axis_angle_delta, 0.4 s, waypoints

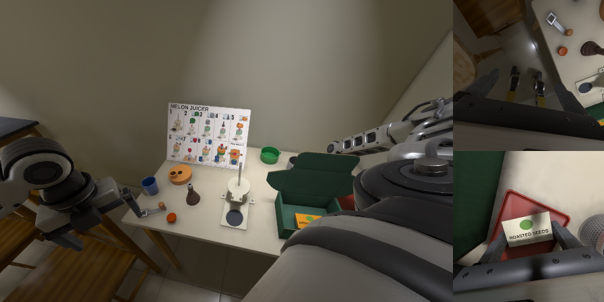R 203 -596 19, 5 20 -98, 97 -24 0, 88. L 399 63 216, 0 0 -100, 0 -100 0, 110. Base. Head -38 40. Camera 107 -52 579, 60 -47 -64, -61 -79 0

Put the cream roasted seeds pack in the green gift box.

right position: 0.0 0.0 0.0; gripper: 8.2
base: 0.0 0.0 0.0
